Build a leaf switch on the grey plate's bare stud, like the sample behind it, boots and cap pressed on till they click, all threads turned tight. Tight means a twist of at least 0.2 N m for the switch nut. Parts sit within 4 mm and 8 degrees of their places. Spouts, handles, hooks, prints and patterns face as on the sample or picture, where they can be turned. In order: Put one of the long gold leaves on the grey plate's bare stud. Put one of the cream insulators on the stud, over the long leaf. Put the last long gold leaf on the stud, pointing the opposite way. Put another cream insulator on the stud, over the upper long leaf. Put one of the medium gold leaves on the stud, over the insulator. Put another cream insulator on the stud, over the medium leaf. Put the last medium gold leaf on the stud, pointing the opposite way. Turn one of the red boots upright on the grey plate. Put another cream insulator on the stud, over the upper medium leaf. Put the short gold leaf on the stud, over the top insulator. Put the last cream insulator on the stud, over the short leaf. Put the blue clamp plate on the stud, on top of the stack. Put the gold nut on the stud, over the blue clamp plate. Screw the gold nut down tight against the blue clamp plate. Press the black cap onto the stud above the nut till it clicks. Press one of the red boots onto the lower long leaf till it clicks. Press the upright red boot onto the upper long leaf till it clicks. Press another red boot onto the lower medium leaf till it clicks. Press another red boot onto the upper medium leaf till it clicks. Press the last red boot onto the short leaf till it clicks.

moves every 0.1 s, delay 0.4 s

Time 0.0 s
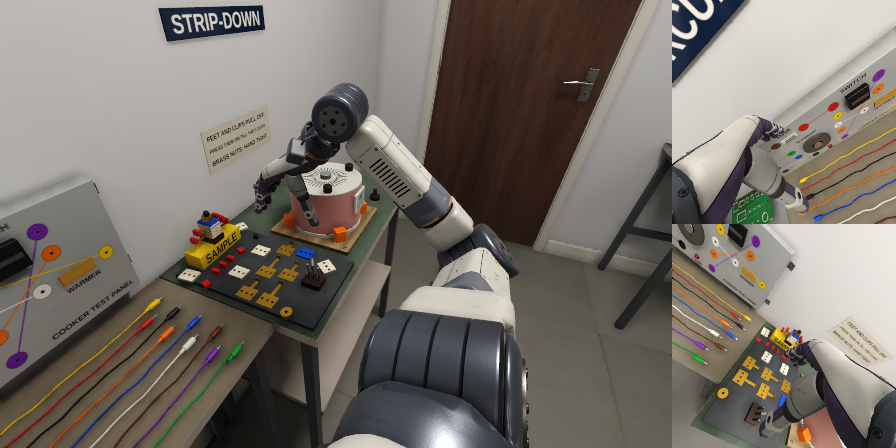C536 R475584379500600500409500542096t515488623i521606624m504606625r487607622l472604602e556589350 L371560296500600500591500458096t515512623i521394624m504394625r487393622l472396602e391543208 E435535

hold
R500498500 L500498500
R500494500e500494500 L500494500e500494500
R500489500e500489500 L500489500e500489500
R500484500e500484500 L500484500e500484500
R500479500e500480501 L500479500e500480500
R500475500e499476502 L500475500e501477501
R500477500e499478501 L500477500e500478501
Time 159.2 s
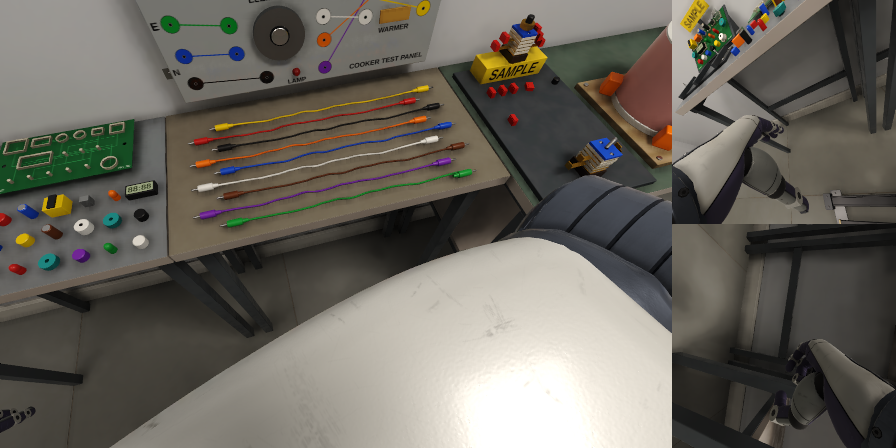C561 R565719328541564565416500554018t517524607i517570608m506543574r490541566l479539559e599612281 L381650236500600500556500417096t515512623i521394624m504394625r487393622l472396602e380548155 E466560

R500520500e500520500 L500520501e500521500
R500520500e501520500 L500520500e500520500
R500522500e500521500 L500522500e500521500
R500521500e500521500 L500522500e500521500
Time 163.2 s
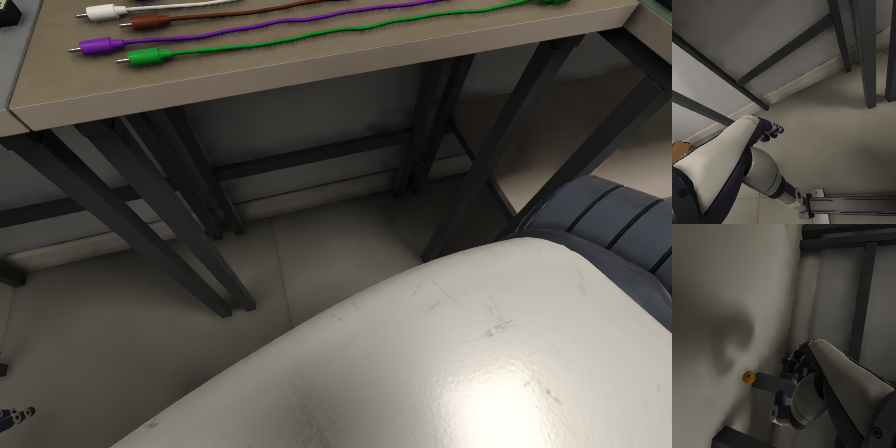C561 R565719328541564565416500554018t517524607i517570608m506543574r490541566l479539559e599610281 L381650236500600500556500417096t515512623i521394624m504394625r487393622l472396602e380546155 E466560

hold
hold
hold
hold
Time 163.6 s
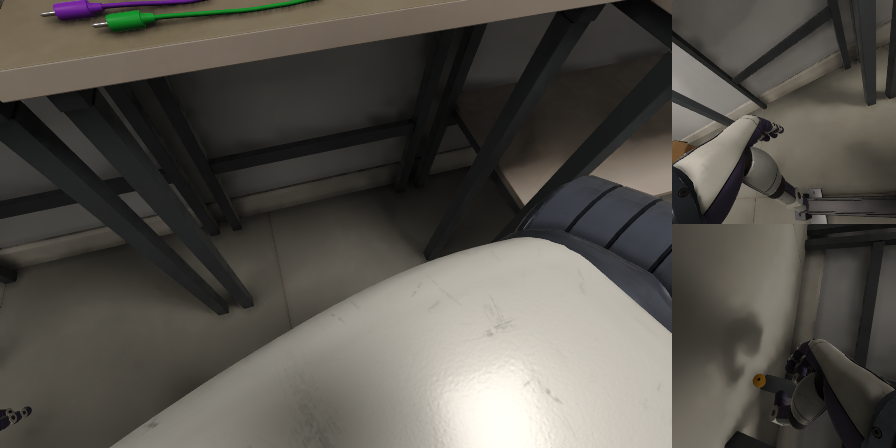C561 R565717328541564565416500554018t517524607i517570608m506543574r490541566l479539559e600610282 L381649236500600500556500417096t515512623i521394624m504394625r487393622l472396602e381546154 E466560

R501504505t500499500
R503508510
R505512516 L500500500
R506515518500499500500
R506517520
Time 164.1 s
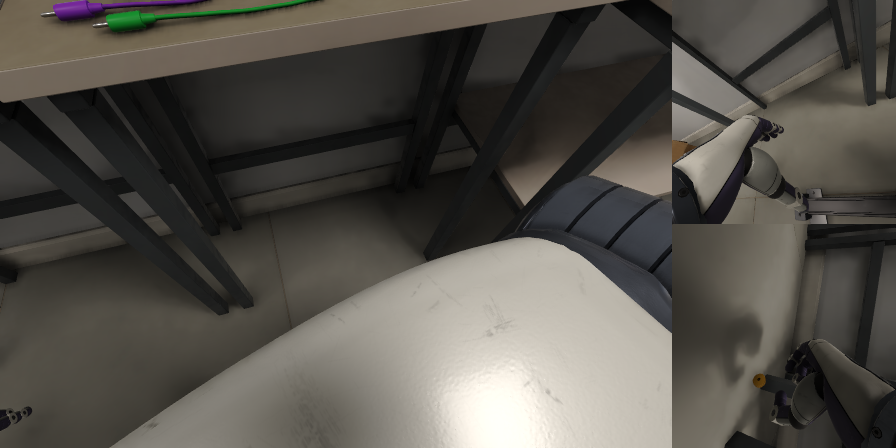C561 R565718328541564565416500554018t517524607i517570608m506543574r490541566l479539559e600610282 L381649236500600500556500417096t515512623i521394624m504394625r487393622l472396602e381546154 E466560

R506518519499499500500
R505519516
R505520513500499501500
R503517508
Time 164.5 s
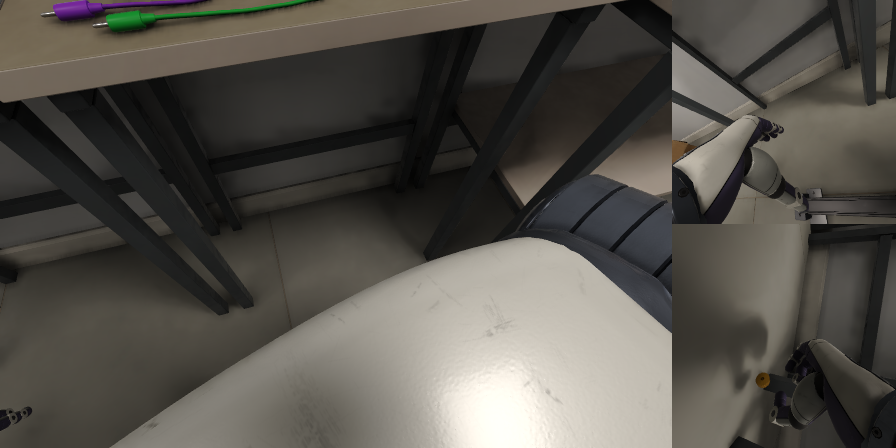C561 R567723335541564565415500553019t517523607i517570608m506543574r490541566l479539559e595614284 L381649236500600500556500417096t515512623i521394624m504394625r487393622l472396602e381546154 E466560

R502511504
R501506502
hold
hold
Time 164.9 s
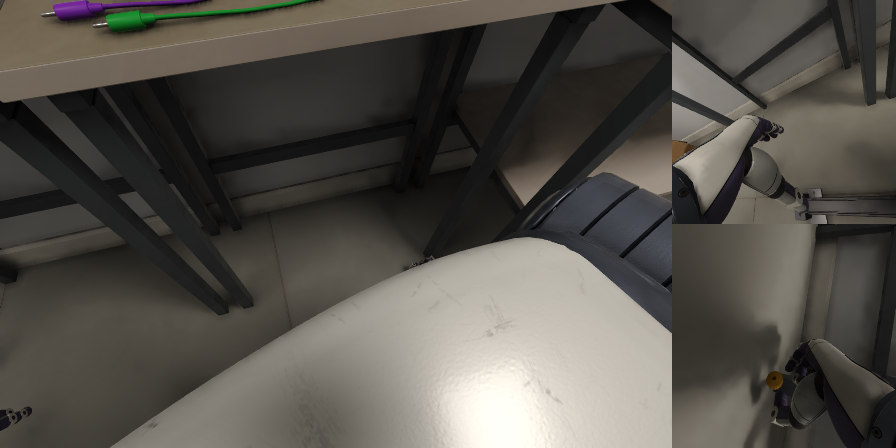C561 R570732342539564566414499552019t517523607i517570608m506543574r490541566l479539559e586620287 L381649236500600500556500417096t515512623i521394624m504394625r487393622l472396602e381546154 E466560

hold
Rt501512500i501489500
Rt500503499i500498499
Rt500503500i500497500
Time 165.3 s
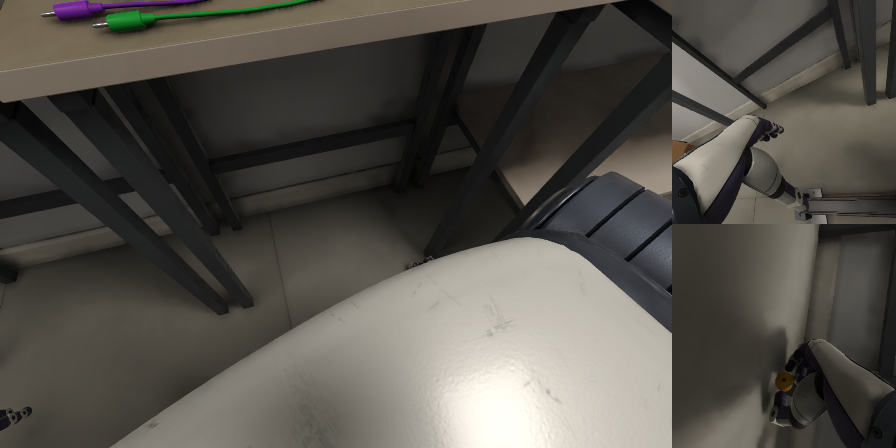C561 R570734343539565566414499552019t517523607i517570608m506543574r490541566l479539559e584621287 L381649236500600500556500417096t515512623i521394624m504394625r487393622l472396602e381546154 E466560

Rt500497499i500498499
Rt500501499i501494499m500500498r500500499l500500499
Rt501505498i502491497m500500497r500500497l500500497
Rt501507498m500500497l501500497
Rt501508497i501492497m500500497r500500497
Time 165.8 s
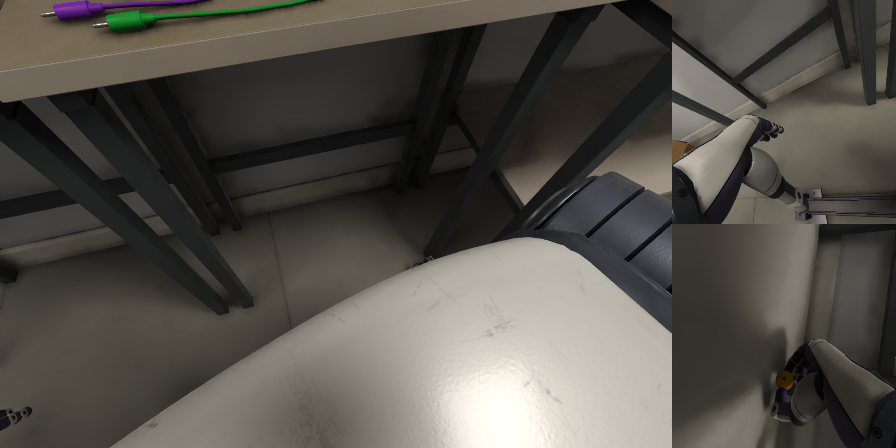C561 R570734343539565566414499552012t517527606i517565608m506543574r490541566l479539559e584621287 L381649236500600500556500417096t515512623i521394624m504394625r487393622l472396602e381546154 E466560

Rt501508497m500500497r499500497l501501498
Ri501491496m500500497l500500498
R500500500m500500497r500500497l500500498
R500498499t500508496i502489495m500500497l500500498
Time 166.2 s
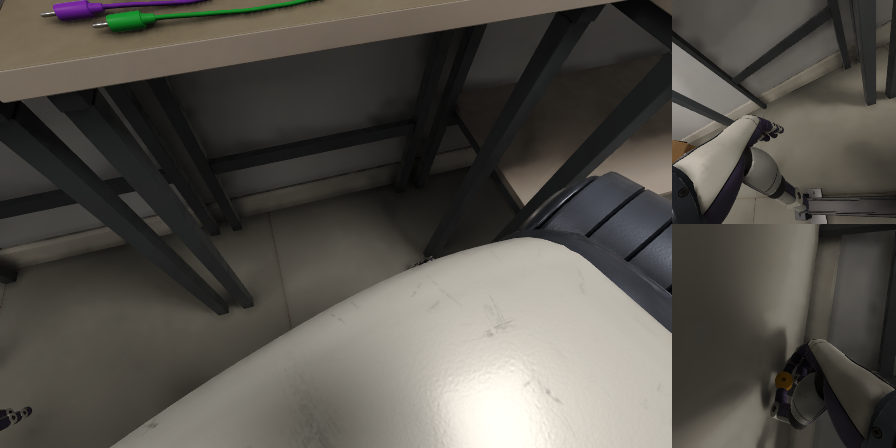C561 R570734343539565566414499552010t517528606i518562607m507543571r491540563l479539557e584621287 L381649236500600500556500417096t515512623i521394624m504394625r487393622l472396602e381546154 E466560

R499494498m500500497r500501497l500501498
R498488496m500500497l500501498
R497484492m500501498l500501498
R496482488m500501498r500501498
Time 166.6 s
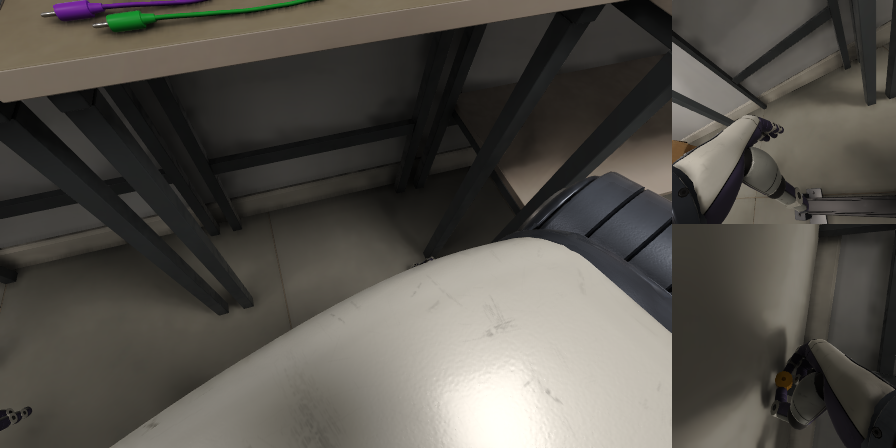C561 R570733343539565566414499552009t518529606i518563608m507543567r490540560l479540554e585621287 L381649236500600500556500417096t515512623i521394624m504394625r487393622l472396602e381546154 E466560

R495483485
R495485483
R495486482t500508496m500501500r499502499l500501499
R494487482
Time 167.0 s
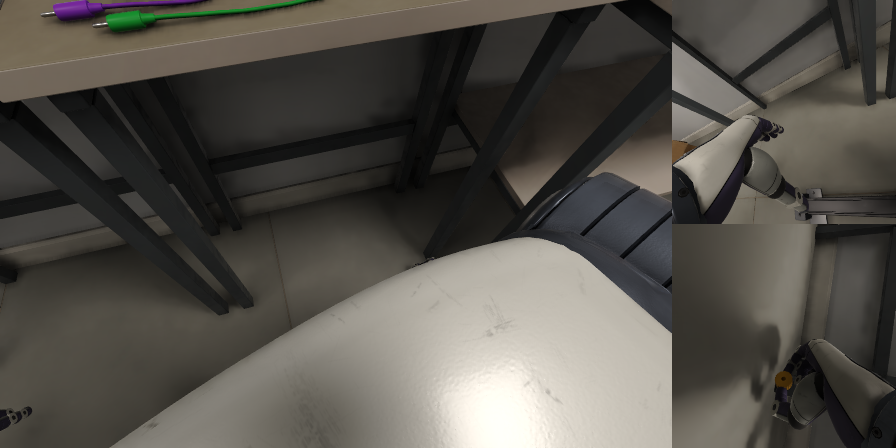C561 R569728340539565565414500552010t518529607i518563608m507544564r490541557l478541552e592616286 L381649236500600500556500417096t515512623i521394624m504394625r487393622l472396602e381546154 E466560

R495487483
R496489486
R497492489
R498495494
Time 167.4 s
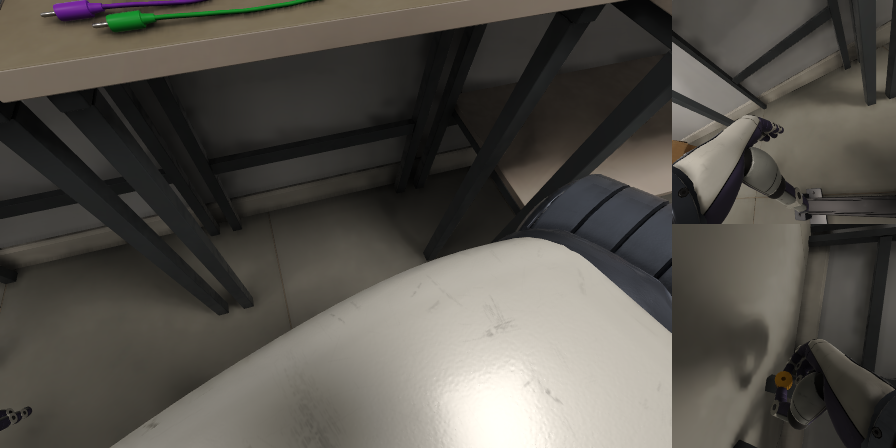C561 R566721333539565565415500552010t518529607i518563608m507545563r490543556l478542551e598611283 L381649236500600500556500417096t515512623i521394624m504394625r487393622l472396602e381546154 E466560

hold
hold
hold
R500499500 L500499500
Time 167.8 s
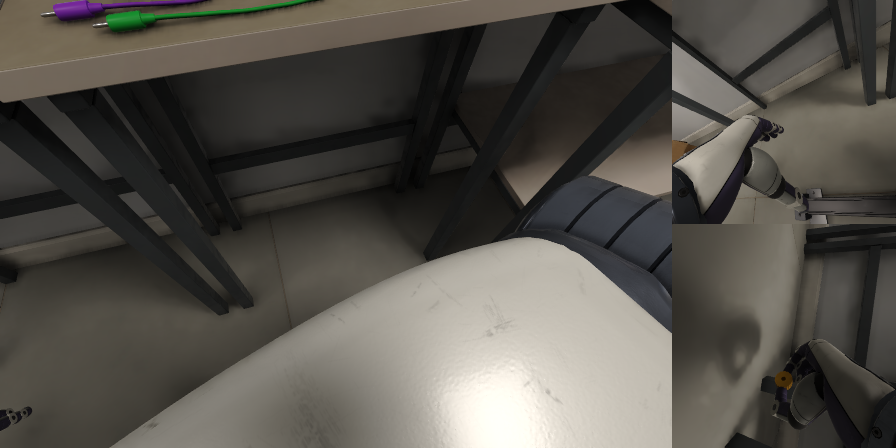C561 R565717327539565565414500552010t518529607i518563608m507545563r489543555l478542550e601609281 L381649236500600500556500417096t515512623i521394624m504394625r487393622l472396602e381546154 E466560

R500497500 L500497500
R500494500e500494501 L500494500e500494500
R500490500e499490501 L500490500e499489501
R500487500e498487500 L500487500e499486501
R500485500e499484500 L500485500e499484501
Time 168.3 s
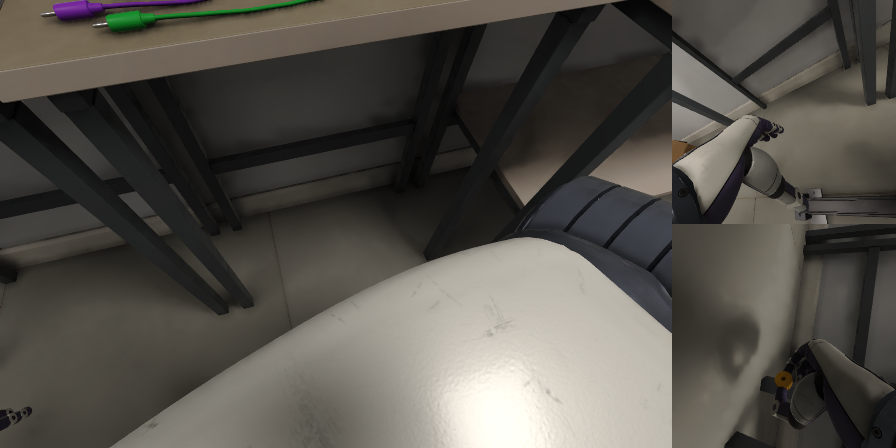C561 R565717327539565566414499552010t518529607i518563608m507545563r489543555l478542550e601609281 L381648235500600500556500417096t515512623i521394624m504394625r487393622l472396602e381545154 E466560

R500481500e500481500 L500482500e500481500
R500479500e501479500 L500479500e501479499
R500476500e503477501 L500475500e502477498
R500475500e503476501 L500475500e502477498
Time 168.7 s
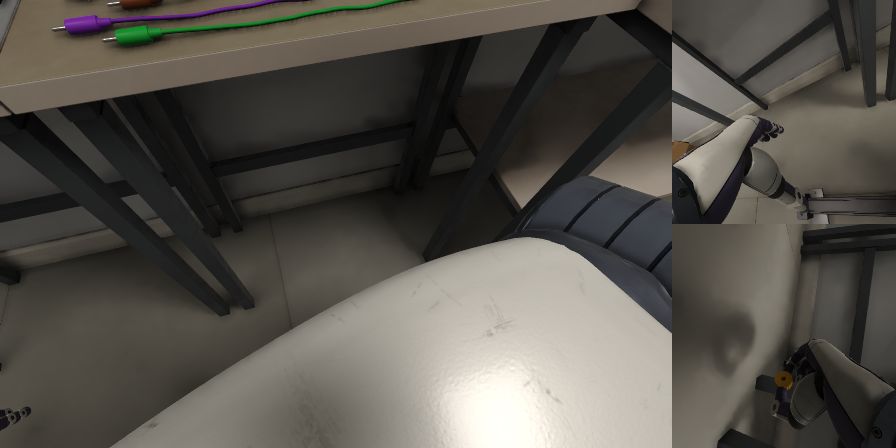C561 R565717327539564566414499552010t518529607i518563608m507545563r489543555l478542550e601608281 L381648236500600500556500417096t515512623i521394624m504394625r487393622l472396602e381544154 E466560

R500477500e501478500 L500478500e501479499
R500478500e500478500 L500478500e500478500
R500479500e500479500 L500479500e500478501
R500480500e500480500 L500480500e500479500
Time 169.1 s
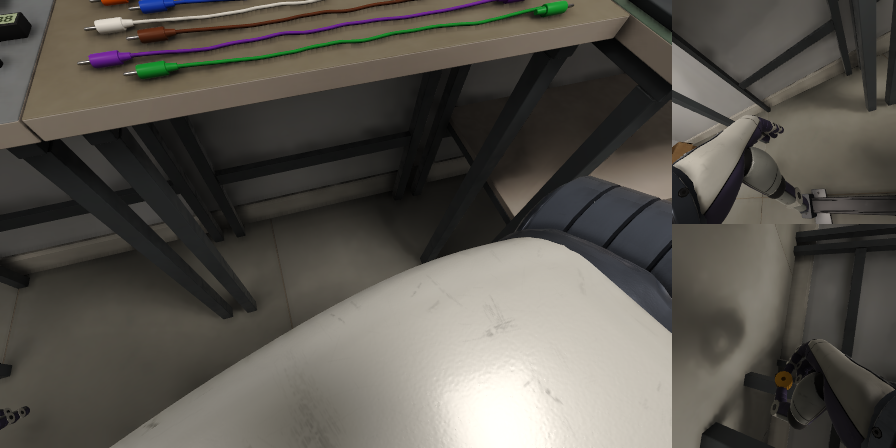C561 R565715327539565566414499552010t518529607i518563608m507545563r489543555l478542550e602607282 L381647236500600500556500417096t515512623i521394624m504394625r487393622l472396602e381544153 E466560

R500481500e499481500 L500481500e500481500
R500480500e499480500 L500480500e500480500
R499479500e500479500 L500479500e500479500
R499480500e500480499 L500480500e500479500
